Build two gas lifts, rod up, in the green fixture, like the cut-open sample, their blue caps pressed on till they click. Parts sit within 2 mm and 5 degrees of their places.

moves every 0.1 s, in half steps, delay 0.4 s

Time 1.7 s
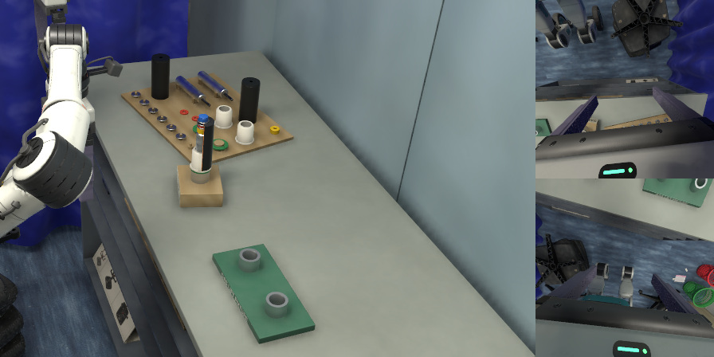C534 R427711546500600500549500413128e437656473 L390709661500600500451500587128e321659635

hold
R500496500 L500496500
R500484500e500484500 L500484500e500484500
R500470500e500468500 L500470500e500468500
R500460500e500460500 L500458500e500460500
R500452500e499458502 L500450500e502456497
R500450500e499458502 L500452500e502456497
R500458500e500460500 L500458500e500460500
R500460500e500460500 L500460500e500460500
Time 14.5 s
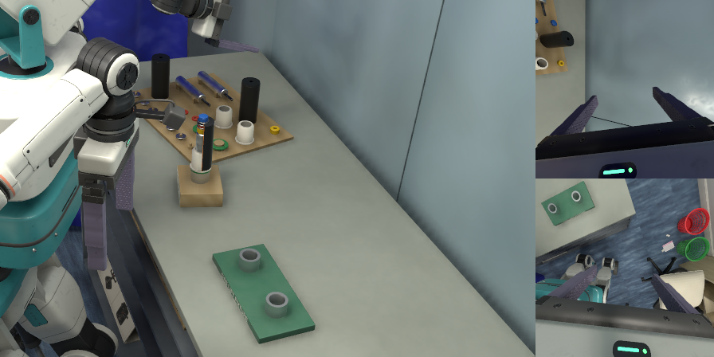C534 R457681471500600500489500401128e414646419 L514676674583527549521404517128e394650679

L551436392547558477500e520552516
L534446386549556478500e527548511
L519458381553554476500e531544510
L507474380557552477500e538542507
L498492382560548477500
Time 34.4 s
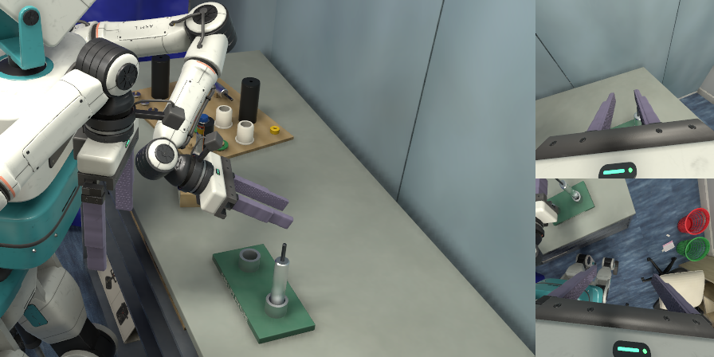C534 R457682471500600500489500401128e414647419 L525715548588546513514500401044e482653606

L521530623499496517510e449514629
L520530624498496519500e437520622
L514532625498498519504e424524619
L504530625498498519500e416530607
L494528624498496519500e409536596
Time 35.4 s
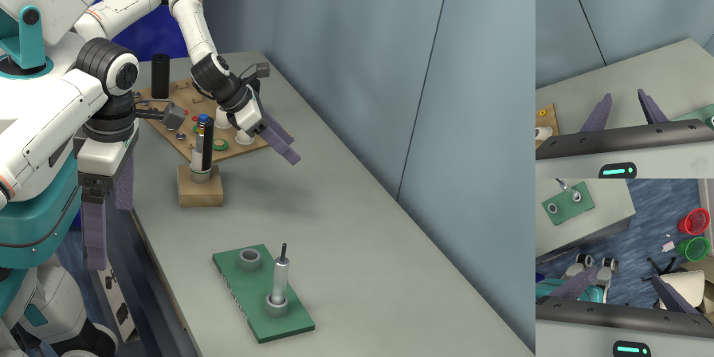C534 R457682471500600500489500401128e414647419 L529728617567573513519500402061e448663673

L423520605497496516500
L423524605499496514500
L426528604499498514500e396570488
L434536606499498514500
L444548604498498512500
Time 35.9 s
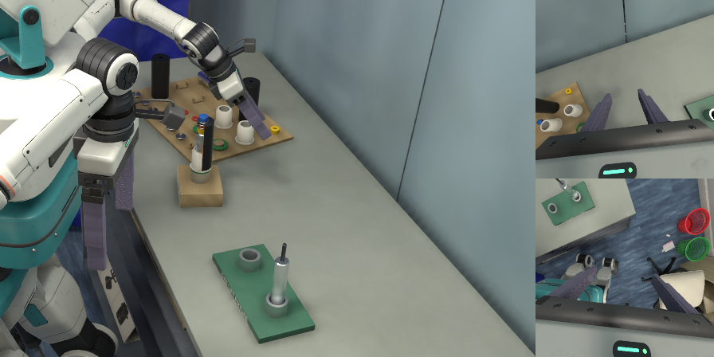C534 R457681471500600500489500401128e414646419 L510733647554583511521499402064e414683685

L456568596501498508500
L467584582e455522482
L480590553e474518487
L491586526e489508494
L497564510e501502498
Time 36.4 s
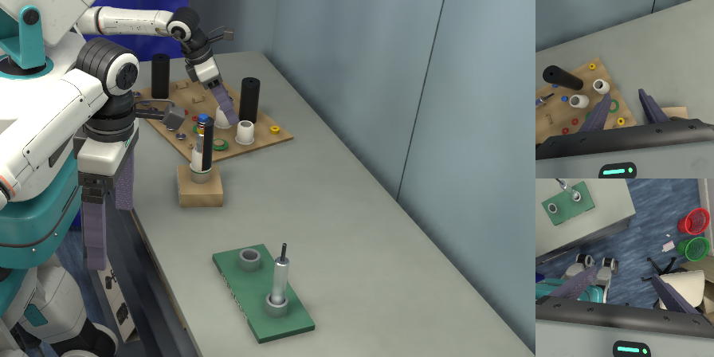C534 R457681471500600500489500401128e414646419 L493746675545589510523499403064e389695681

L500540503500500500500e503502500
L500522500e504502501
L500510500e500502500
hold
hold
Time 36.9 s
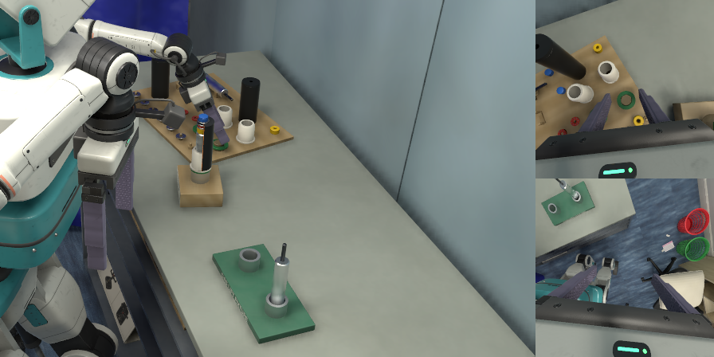C534 R457681471500600500489500401128e414646419 L490765683544589510523500403064e385698679

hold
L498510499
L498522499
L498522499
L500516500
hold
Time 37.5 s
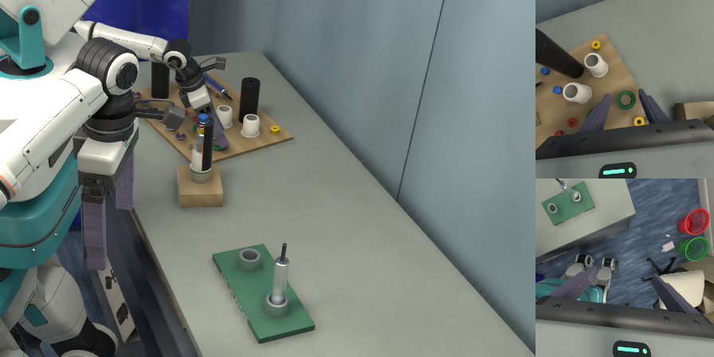C534 R457681471500600500489500401128e414646419 L491767683544589510523500403064e386698679

hold
L500500500500500500477
hold
hold
hold
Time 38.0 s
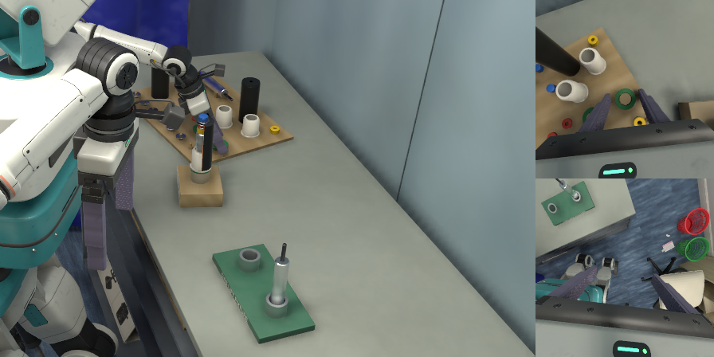C534 R457681471500600500489500401128e414646419 L490772683544589510523500403064e386698679

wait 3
L500500500500500500492
hold
hold
L500488500
L500476500
L500464497e497502497
L501448496e498500499
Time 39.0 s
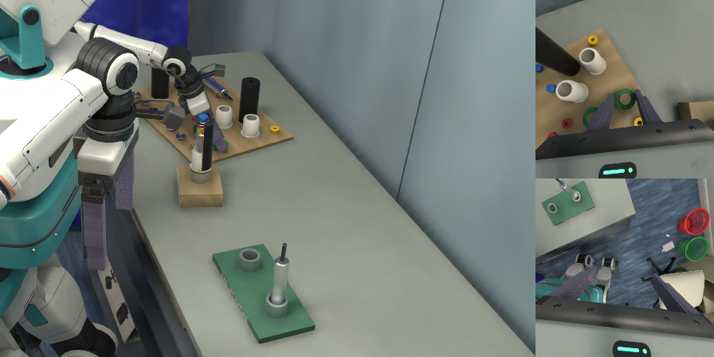C534 R457681471500600500489500401128e414646419 L490772683544589510523500403048e386698679

L505422491500498500500e502498501
L506402479e511492506
L513396459e528482513
L520402437499498502500e547480518
L532424413e568470521
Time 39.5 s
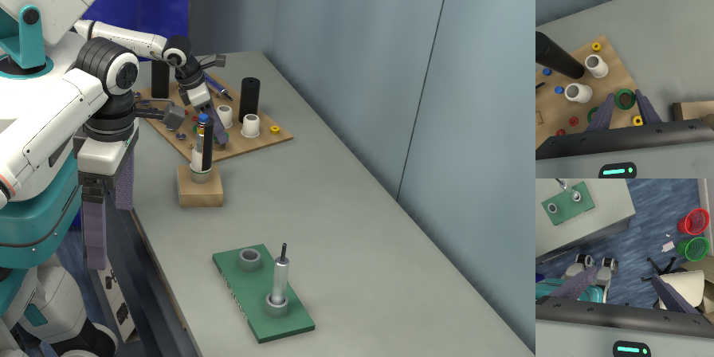C534 R457682471500600500489500401128e414646419 L490761682544589510523500403048e385698679

L540448396500498500500e585456522
L547466388e601444518
L549478385
L554482386497498500500
L555486385
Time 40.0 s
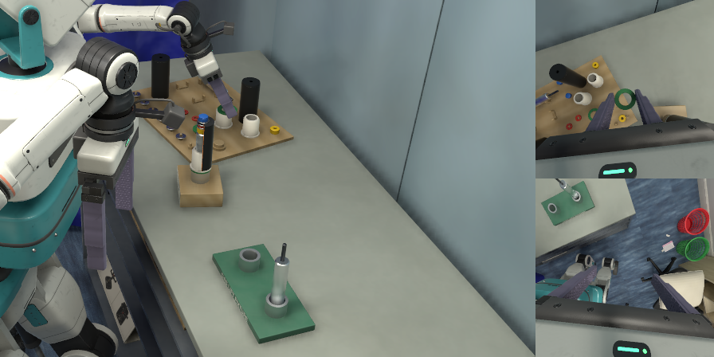C534 R457681471500600500489500401128e414646419 L496736665544589511525500403048e400690684

L553488384498498499500
L549488383e625428444
L543486380498498499500e616430430
L537484378
L530482377
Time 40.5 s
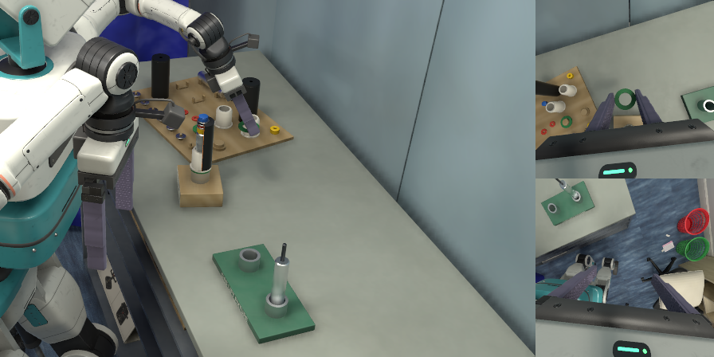C534 R457681471500600500489500401128e414646419 L509731637543589512526500404048e428674683

L521480376498500499500
L514478375498498499500e574462396
L508478375e563464391
L507478374500500500500e554474389
L507480374e544482386
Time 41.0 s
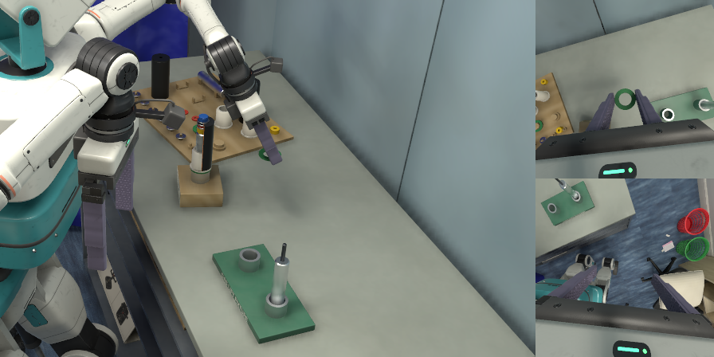C534 R457681471500600500489500401128e414646419 L521726600543589513529500404048e464655657

L508484375498500499500e534488386
L511488375e525496384
L516498379498500499500
L518512389
L514534419
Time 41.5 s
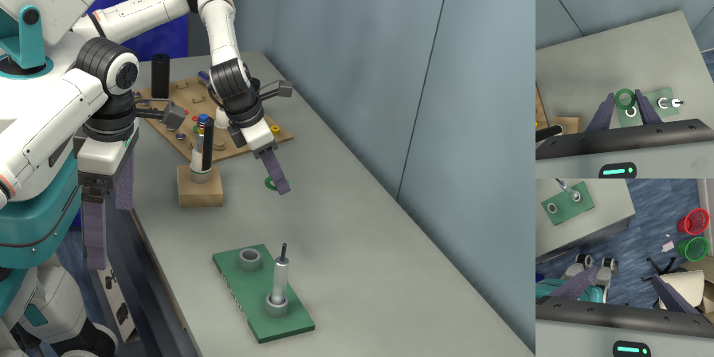C534 R457682471500600500489500401128e414646419 L523721569543589514530501405048e477648631

L511550452
L506556479
L504554495
L502546501
L500534500
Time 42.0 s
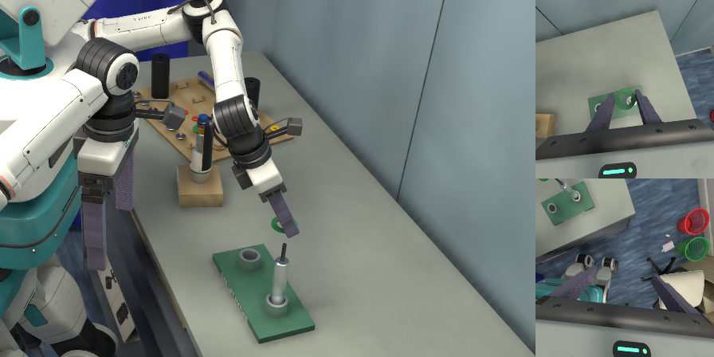C534 R457682471500600500489500401128e414646419 L526725537543589515531501405048e482653599

L500518500
hold
L499500502
hold
hold
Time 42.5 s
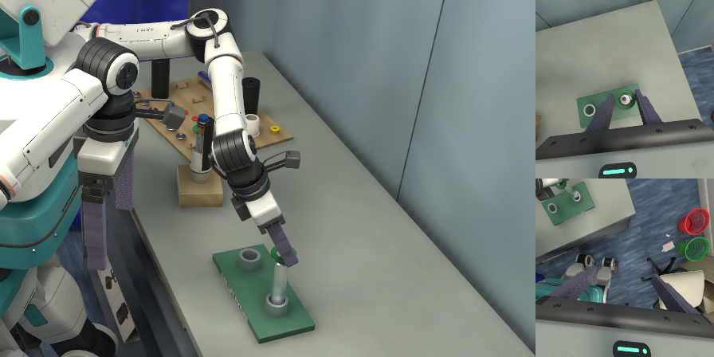C534 R457681471500600500489500401128e414646419 L527736535543589514530500405048e483658598

L500504500
L499508502
L499512502
L500516500
L500528500
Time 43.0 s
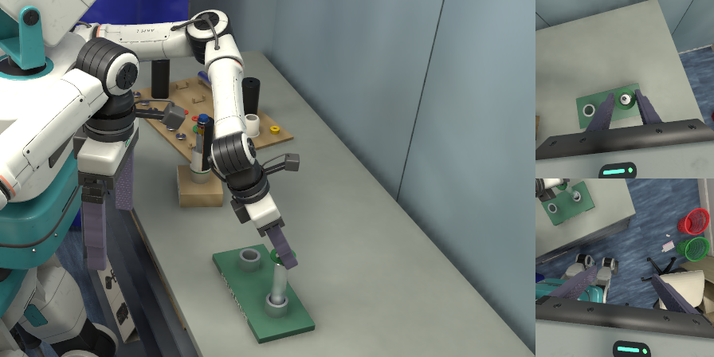C534 R457681471500600500489500401128e414647419 L527737535543589514530500405048e483659598

L500538500
L500548500
L500558500
L500562500
L500560500
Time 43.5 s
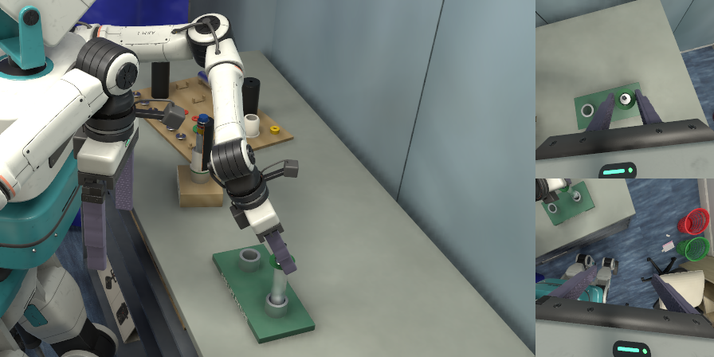C534 R457681471500600500489500401128e414647419 L527742536543589514531500405048e484661597

L500552500e502526488
L500542500e500518490
L500528500
L500518500
L500508500
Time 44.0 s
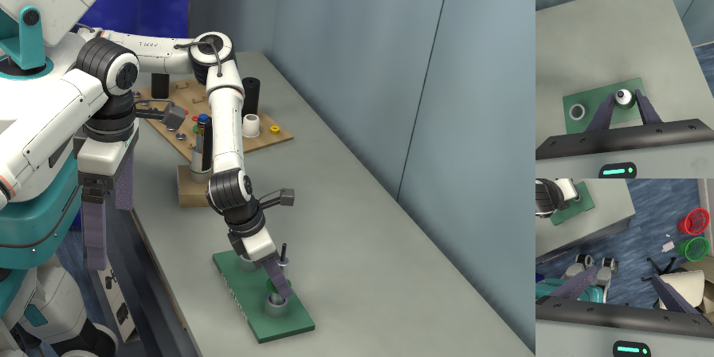C534 R457681471500600500489500401128e414646419 L527759536543589514531500405048e485671594

hold
hold
L500500500500500500515
hold
hold
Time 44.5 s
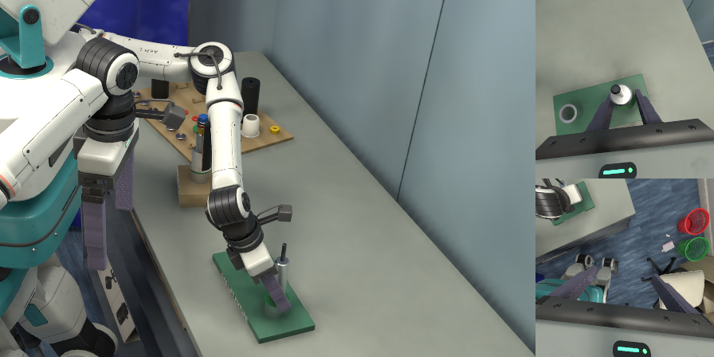C534 R457682471500600500489500401128e414646419 L527764536543589514530500405048e485673594

hold
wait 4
L500482500
L500458500
L500434500
L499414502
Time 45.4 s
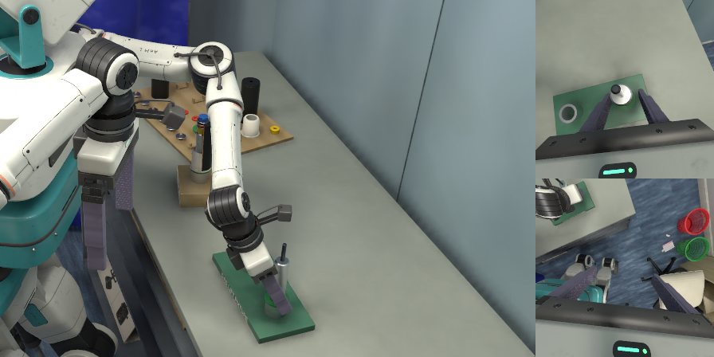C534 R457681471500600500489500401128e414646419 L527764536543589514530500405063e485673594

L499394504
L500382510
L495378522
L491382539502502501500e481432549
L486404568
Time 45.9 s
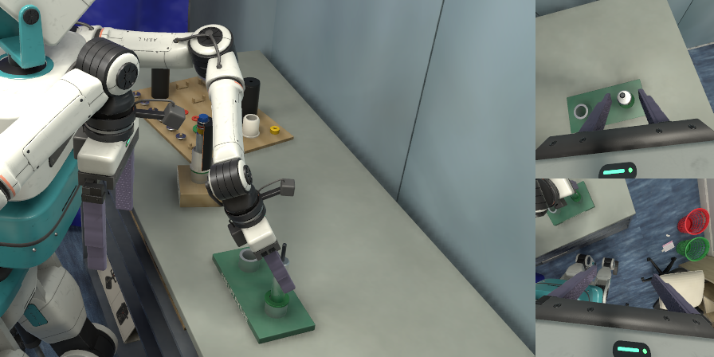C534 R457682471500600500489500401128e414646419 L527744536544589514530500405063e484662598

L482432596
L479466614500502500500
L477494623500502500497
L476512628
L475520629502500501500e451516620
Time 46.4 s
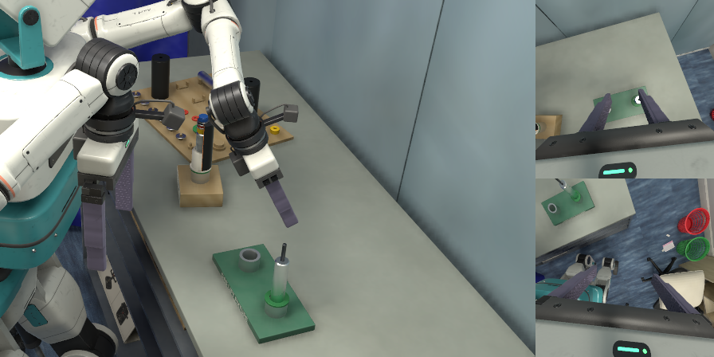C534 R457682471500600500489500401128e414646419 L524716551544589513529500404063e479646615

L475522629502502501500e441522617
L475522626e431532614
L475524626502502501500e422544606
L475522626e409550599
L475524626
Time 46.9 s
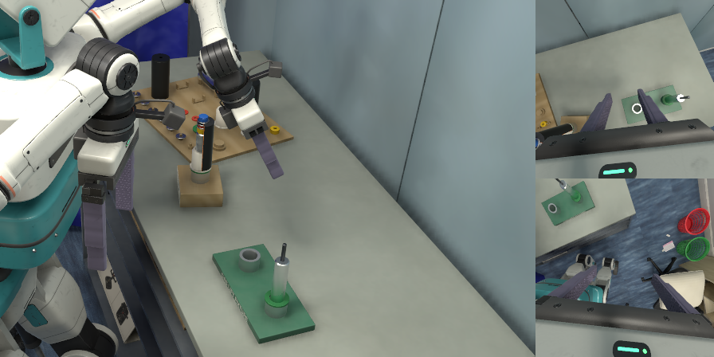C534 R457681471500600500489500401128e414646419 L517717586545589512527499404060e467649650

L475524626502502501500
L475524626
L473526625
L475528626502500501500
L475528626502502501500
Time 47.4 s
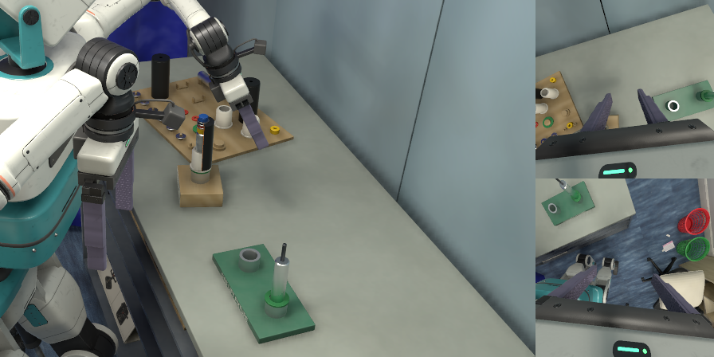C534 R457681471500600500489500401128e414647419 L511723618544589511525499403060e446661673

L475528626e403566502
L475530624e415560493
L476532622503502500500e428550488
L475534624
L476536622
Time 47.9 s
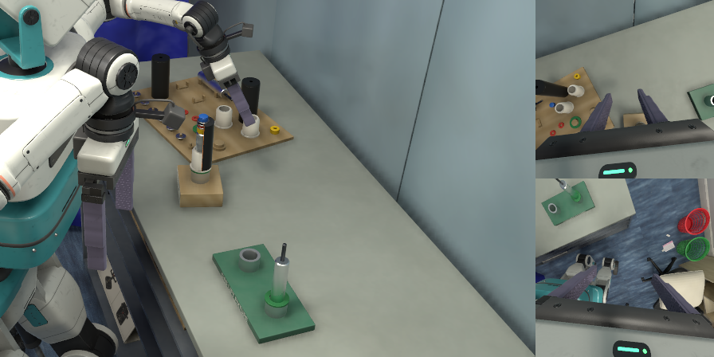C534 R457681471500600500489500401128e414646419 L503731656544589510523499403060e408686685

L477540620e465520489
L477546618e476518491
L476550612e485512493
L480550595e497506497
L486550571e503504500
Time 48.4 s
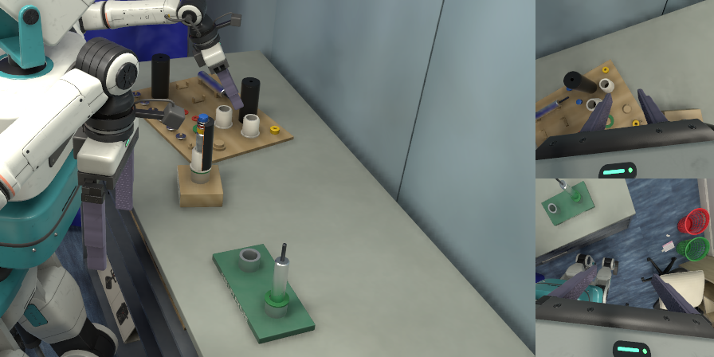C534 R457682471500600500489500401128e414646419 L497740687544589509522500402060e394694682

L493542538
L498532512
L500522500
L500512500500500500500
hold
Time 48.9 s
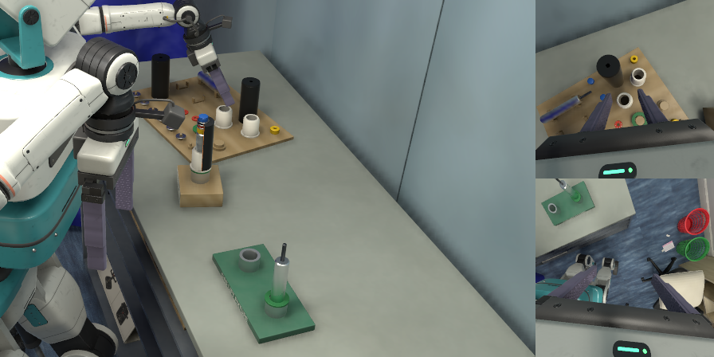C534 R457681471500600500489500401128e414646419 L492755713544589509522500402060e391697681

hold
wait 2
L501518498
L503536497
L501544498e506508499
L500540500e504510498
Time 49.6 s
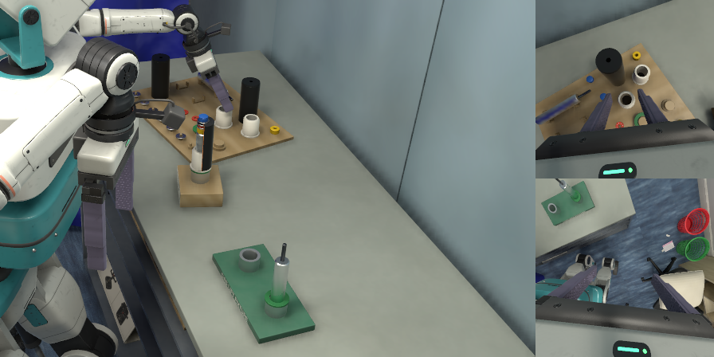C534 R457681471500600500489500401128e414646419 L492758713544589510522500402060e391697681

L500530500e501506498
L500518500
L500508500
hold
hold
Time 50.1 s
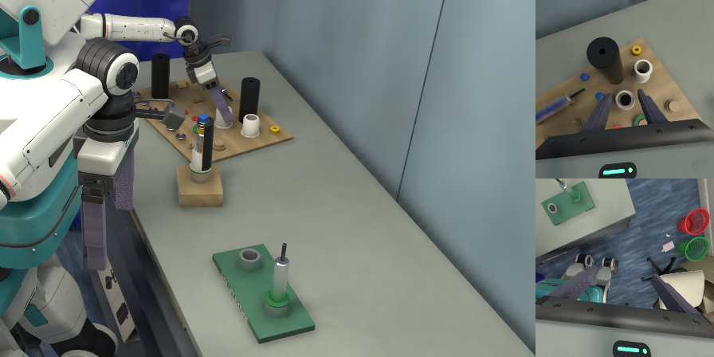C534 R457681471500600500489500401128e414646419 L492766713544589509522500402060e392698680

L500500500500500500475
hold
hold
hold
hold
hold
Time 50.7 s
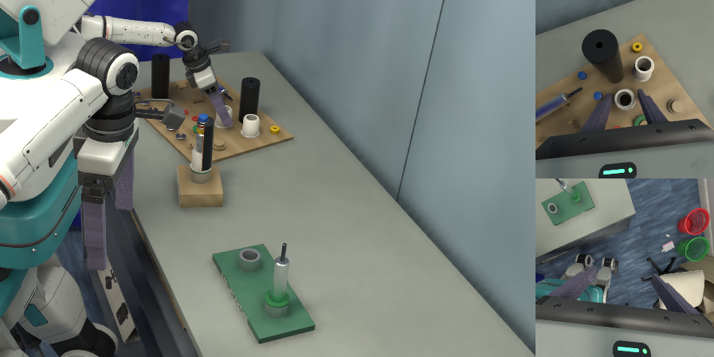C534 R457681471500600500489500401128e414646419 L492769713544589510522500402052e392699680

L500500500500500500492
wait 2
L500480500
L500456497
L505432478e493496499
L510416456e493496499
L516418426e499492502
L519430400e505490504
